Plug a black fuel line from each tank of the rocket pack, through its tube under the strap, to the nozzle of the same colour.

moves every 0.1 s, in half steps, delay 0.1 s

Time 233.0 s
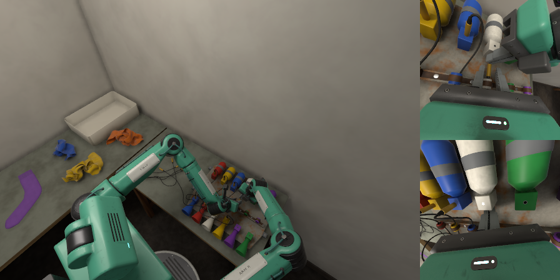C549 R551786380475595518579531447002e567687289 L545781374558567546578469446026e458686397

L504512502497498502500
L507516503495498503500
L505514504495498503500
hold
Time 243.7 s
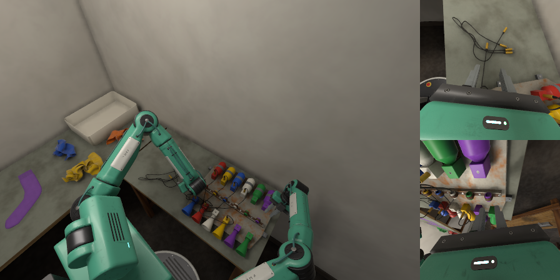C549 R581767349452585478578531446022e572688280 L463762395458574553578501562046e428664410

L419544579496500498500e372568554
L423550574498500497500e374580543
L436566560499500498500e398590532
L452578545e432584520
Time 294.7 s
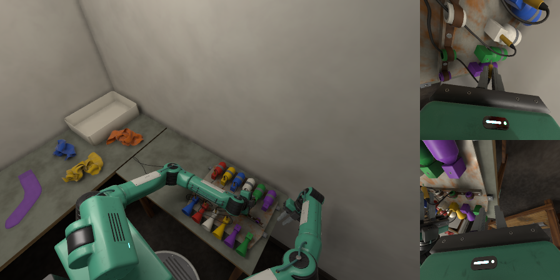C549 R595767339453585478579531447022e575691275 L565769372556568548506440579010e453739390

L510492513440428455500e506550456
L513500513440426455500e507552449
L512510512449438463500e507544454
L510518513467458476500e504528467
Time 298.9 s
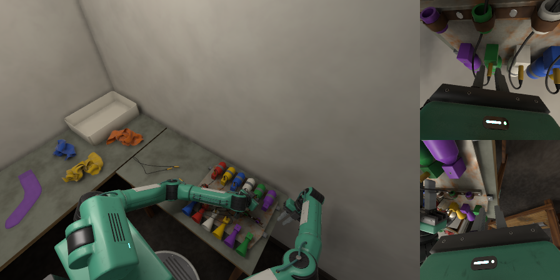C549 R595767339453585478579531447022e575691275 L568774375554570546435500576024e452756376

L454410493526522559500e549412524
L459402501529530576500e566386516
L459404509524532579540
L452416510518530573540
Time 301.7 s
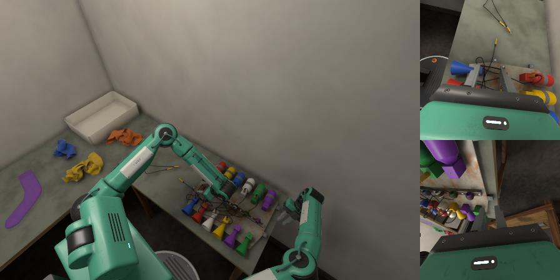C549 R595767339453585478579531447022e575691275 L490758382443572539556499583047e451670398

L415540572499480498500
L417540571499480498500
L416544570499478498500
L420552569500480500500e436528537
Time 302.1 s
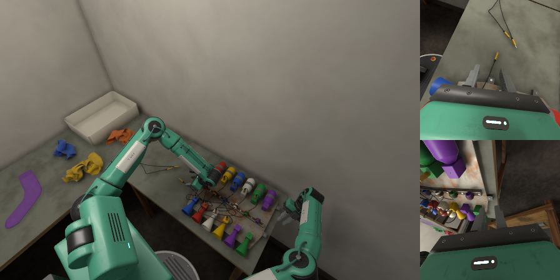C549 R595767339453585478579531447022e575691275 L472767397439574530543500590047e435673410

L434566556500486500500e447548532
L452578541500492500500e463572527
L472572524e483572518
L487552510e494554509
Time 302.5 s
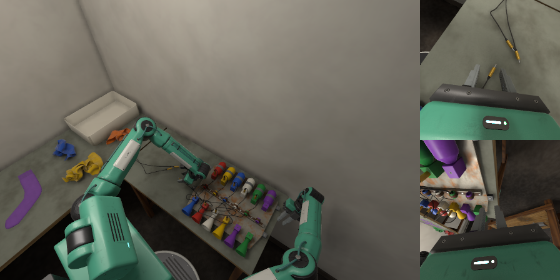C549 R595767339453585478579531447022e575691275 L458781409436574522533500594047e422683417

L497526502e498534504
Le504516500
hold
hold
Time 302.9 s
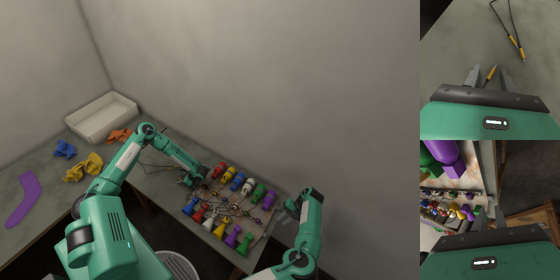C549 R595767339453585478579530447022e575691275 L457789411436574522533500595047e421691419

hold
L500514500502500503479
L503526501502500508500
L502520499
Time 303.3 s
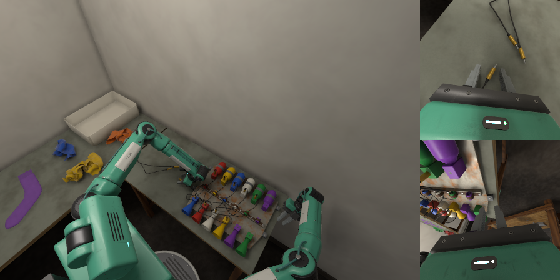C549 R595767339453585478579530447022e575691275 L457790411435573523533500594034e422691418

hold
hold
L499500498500500500475
hold
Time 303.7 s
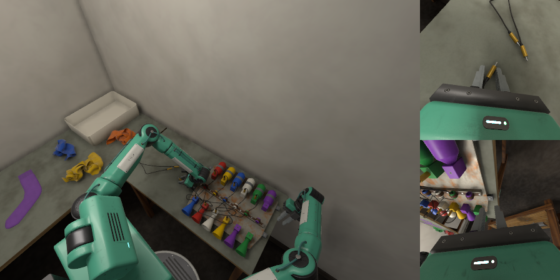C549 R595767339453585478579531447022e575691275 L457792411433571523533500595025e425694418

hold
hold
hold
hold
L504468502
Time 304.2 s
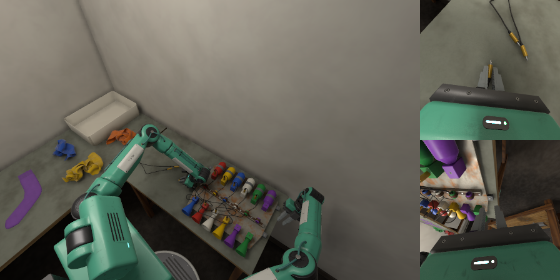C549 R595767339453585478579531447022e575691275 L457792411433570523533500595010e425694417

L513434506501500497500
L535410516505498492500e500448496
L558406526509496488500e508444490
L580408531514494477500e513448487
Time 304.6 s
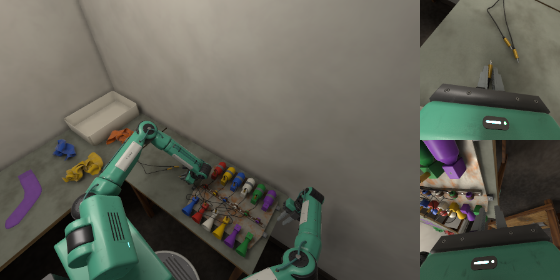C549 R595767339453585478579530447022e575691275 L461781413435572524532498595010e423687418

L590414530518492468500e511450487
L586410516519490463500
L576402498518490461500
L566396479518490461500
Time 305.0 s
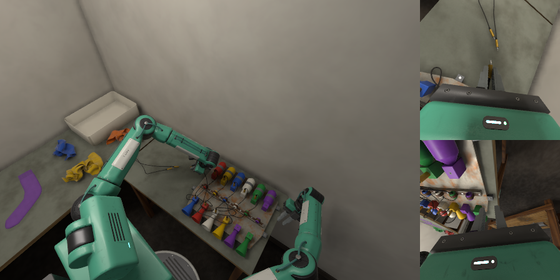C549 R595768339453585478579531447022e575691275 L479762419449581529524481595010e425675415

L562398463517488462500e497444483
L566406446514486461500e508448479
L570416434511486461500e516456476
L576430424510486459500e527466475
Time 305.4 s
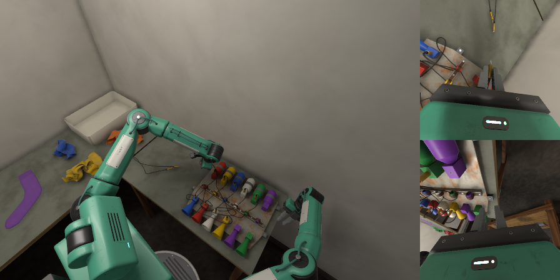C549 R595767339453585478579531447022e575691275 L494741412471588536508464593010e424663412

L578446416508486460500e537474473
L578462404507488458500e547480469
L573478397506488459500e551490469
L569494393503486458500e553496468
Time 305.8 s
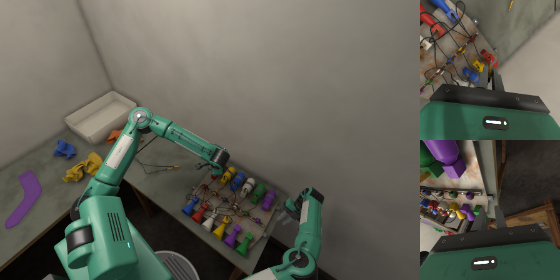C549 R595767339453585478579531447022e575691275 L511729394493591541487458590010e431656406

L567508390500486458500e560500464
L565514391500488458500
L567514390497488457500
L570512392496488458500e566516455
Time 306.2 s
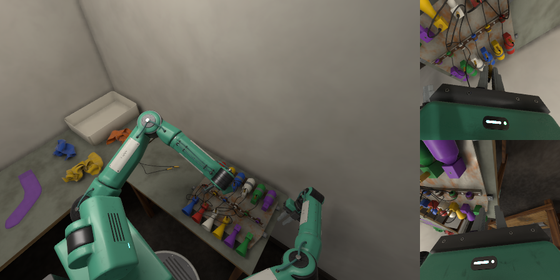C549 R595767339453585478579531447022e575691275 L526730372516588544466463587010e443655398

L573508397493488457500e568516450
L576506398493490457500e567518445
L576510401491490459500e566526444
L570532407491490459500e566542446
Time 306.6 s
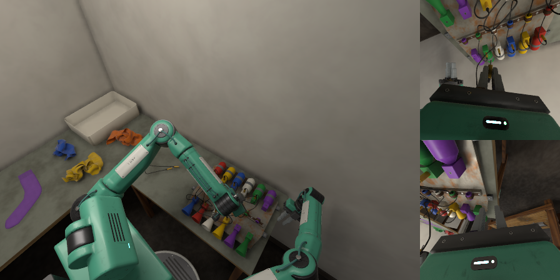C549 R595767339453585478579531447022e575691275 L542732349539581543450479584010e457658387

L559558420490492460500e563558453
L538588440493496474500e554570462
L518608461497498488500e547580469
L507618473e541582471
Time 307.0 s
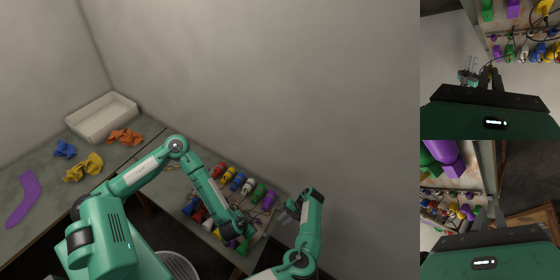C549 R595767339453585478579531447022e575691275 L555744332556572541442498582010e471668376

L502612480499500498500e528588485
L499588487e519592496
L497562495e508570502
L497530499
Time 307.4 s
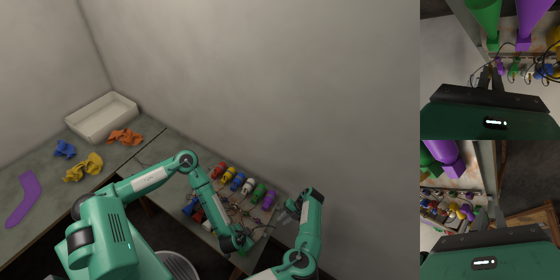C549 R595767339453585478579531447022e575691275 L557767327557571541442500581010e477686372

L497508499
hold
hold
hold
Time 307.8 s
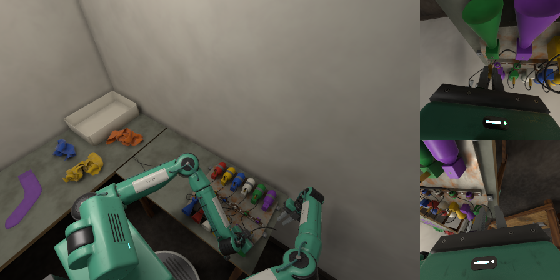C549 R595767339453585478579531447022e575691275 L557772327557571541442500581010e478690372

hold
hold
L494500501502500499500e499512503
L491502501e499522505
L493506500502500499500e496528509
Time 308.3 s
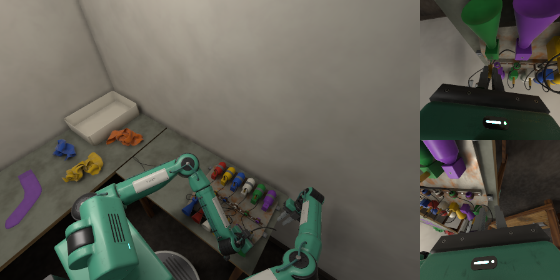C549 R595767339453585478579531447022e575691275 L556772327557571542442499581010e478691372

L497506499e499532505
L497510499
L498510501
L497516499
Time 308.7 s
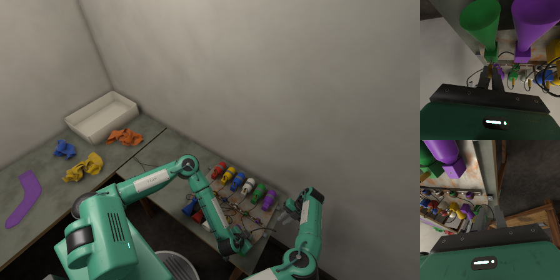C549 R595767339453585478579531447022e575690275 L556774327558570542442499581010e477696373

L497518502
L497522502
L497526502e498536501
L497524502
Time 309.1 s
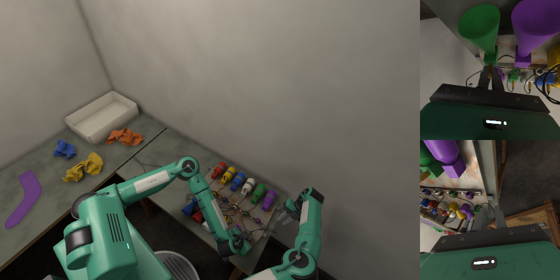C549 R595767339453585478579531447022e575690275 L556777326558569542442500581010e477698373

hold
hold
L497512502
L497506502
L497500502
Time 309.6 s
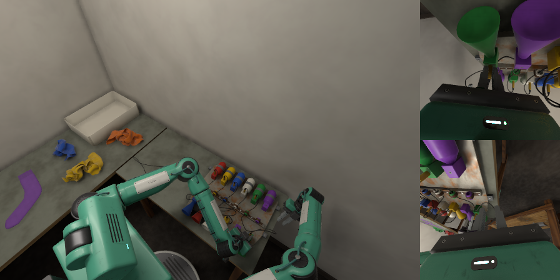C549 R595767339453585478579531447022e574691275 L556777326559569542442499581010e477701373

L497496502
L497494502
hold
hold
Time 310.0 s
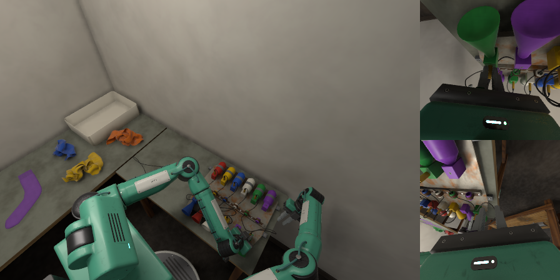C549 R595768339453585478579531447022e574691275 L556777327558570542442499581010e477701374

L496494500502500499514
hold
hold
hold
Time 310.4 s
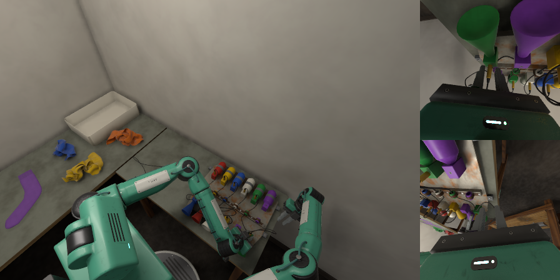C549 R595767339453585478579531447022e575690275 L556777327558570542442499581024e477701374

L490484495
L473456486
Re497508511 L460424484490492495500e488464519
L458396488474476483500e476464538
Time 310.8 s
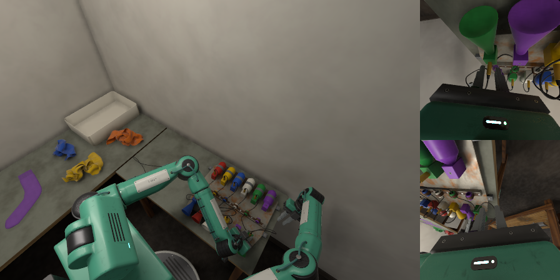C549 R595768339453585478579531447022e575690275 L554773325558570542442499582024e476699375

L461380500459464475500e466476548
L466376513450458472500e456488562
L458388535447456471500e443498572
L442412558446456472500e425518585
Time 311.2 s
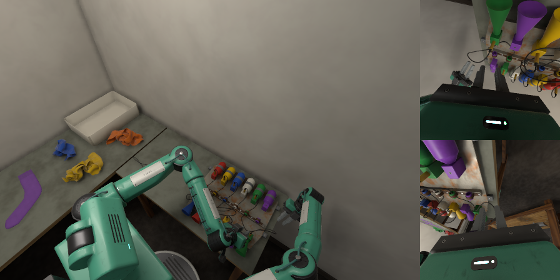C549 R595768339453585478579531447022e574691275 L546750325560571536428528563024e469693385

L426446579447454474500e405540597
L420472595445454475500e383556601
L416496597444454478500e371572592
L416502600444454478500e356578582
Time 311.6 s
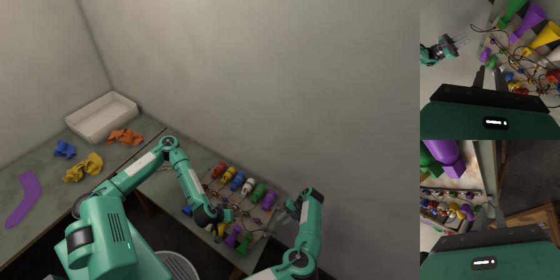C549 R595768339453585478579531447022e574691275 L532737340563572528423560520024e450699404

L415504596445456479500e350614558
L415502596445456482500e347652529
L416504597443454483500e350664499
L416506600442454486500e355656473
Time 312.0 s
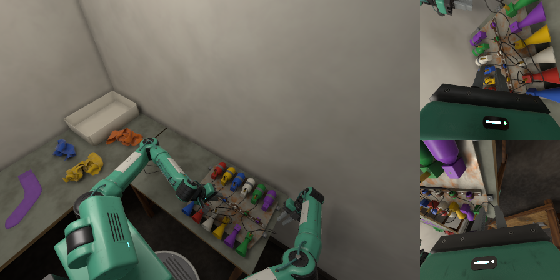C549 R595767339453585478579531447022e575690275 L514737360566572520434569469024e420722416

L416506600443456487500e366642452
L415508598443454487500e379620442
L418514596443454490500e399612430
L420526595443456490500e414600419
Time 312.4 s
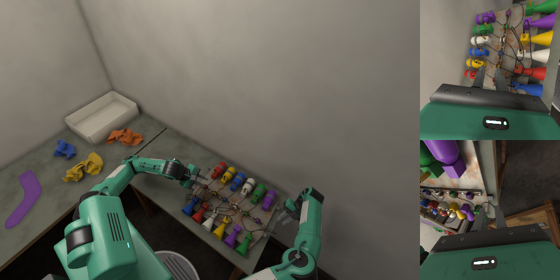C549 R595767339453585478579531447022e575691275 L496738381569572511459551424024e390751408

L420540592442456493500e418582419
L423554589440454494500e433574417
L426562587450462495500e437554426
L428566586470478497500e431528444
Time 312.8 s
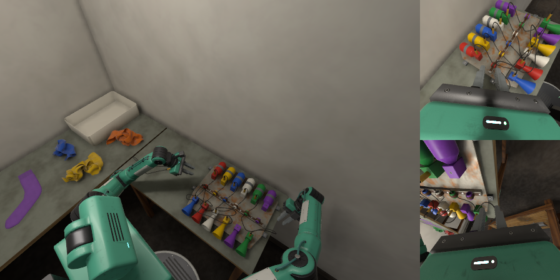C549 R595767339453585478579530447022e574691275 L479746400570571503490514402024e373769391

L428566586487490501500
L426566587
L427566584
L429568583
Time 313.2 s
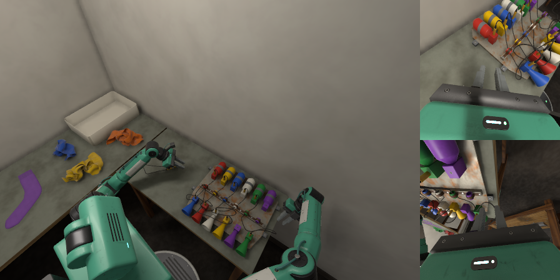C549 R595767339453585478579530447022e574691275 L464760419571571500501500400024e357772381

L437576573
L447590560
L464590541
L482574520
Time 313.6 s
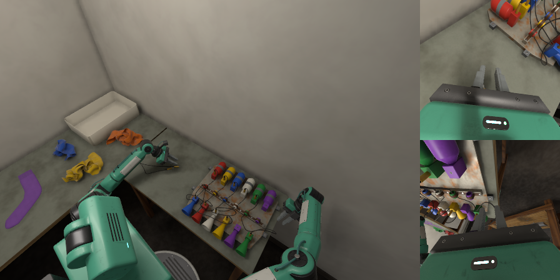C549 R595767339453585478579530447022e574691275 L451776434571571500500500400024e349772375

L495546503
L499522498
L499502498
hold
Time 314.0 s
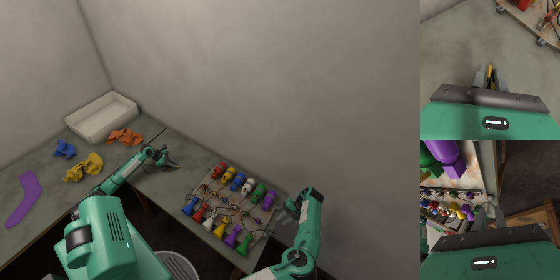C549 R595767339453585478579530447022e574691275 L448788437571571500500500400024e348775372

hold
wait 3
L501498497
L502498496
hold
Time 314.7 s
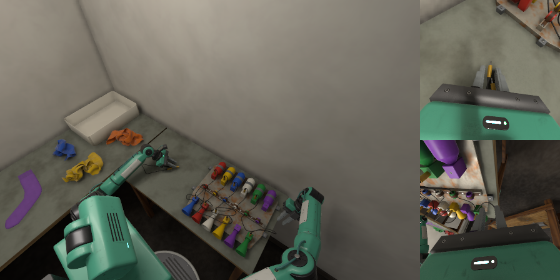C549 R595767339453585478579530447022e574691275 L448788437571571500501500400024e348775372

hold
hold
L504512500
L508522502500500500491
L507518508
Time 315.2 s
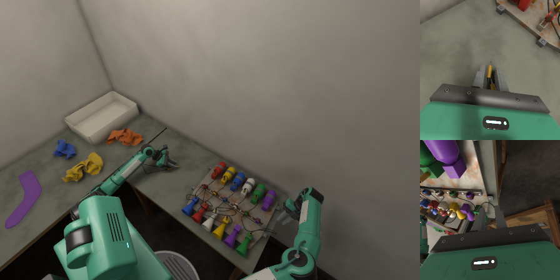C549 R595767339453585478579530447022e574691275 L449789437571571500501500400024e349775371

L504506514
L500504512
L498506504
hold
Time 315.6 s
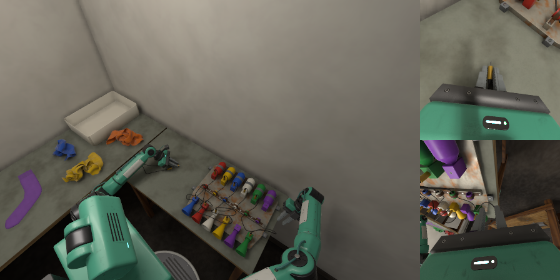C549 R595767339453585478579530447022e574691275 L450791440571571500500500400015e351775372

L499500498
L499500498500498500485
hold
L499500498500500500500
